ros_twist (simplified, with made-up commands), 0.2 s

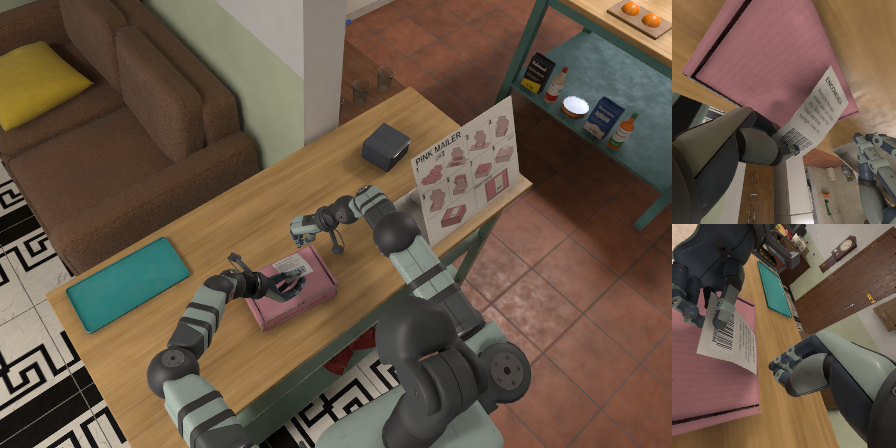R 626 -115 957, 6 7 -100, 62 78 10, 0, tips 12 38 100, 20 42 105, 3 40 104, -11 42 102. L 545 -65 951, 13 -99 -7, 37 -2 93, 0, tips 14 -35 105, 18 -43 106, 4 -44 104, -11 -40 102. Base. Camera -9 196 2120, 46 -30 -83, -49 -87 5

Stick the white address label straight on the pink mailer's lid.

right_twist: {linear: {x: 0.000, y: 0.000, z: 0.000}, angular: {x: 0.00, y: 0.00, z: 0.00}}
right_gripper: {position: 0.000}
right_thumb: {thumb_x: 0.000, thumb_y: 0.000, thumb_z: 0.000}
right_index: {index_x: 0.000, index_y: 0.000, index_z: 0.000}
right_middle: {middle_x: 0.000, middle_y: 0.000, middle_z: 0.000}
right_ring: {ring_x: 0.000, ring_y: 0.000, ring_z: 0.000}
left_twist: {linear: {x: 0.000, y: 0.000, z: 0.000}, angular: {x: 0.00, y: 0.00, z: 0.00}}
left_gripper: {position: 0.000}
left_thumb: {thumb_x: 0.000, thumb_y: 0.000, thumb_z: 0.000}
left_index: {index_x: 0.000, index_y: 0.000, index_z: 0.000}
left_middle: {middle_x: 0.000, middle_y: 0.000, middle_z: 0.000}
left_ring: {ring_x: 0.000, ring_y: 0.000, ring_z: 0.000}
cmd_vel: {linear: {x: 0.000, y: 0.000}, angular: {z: 0.00}}
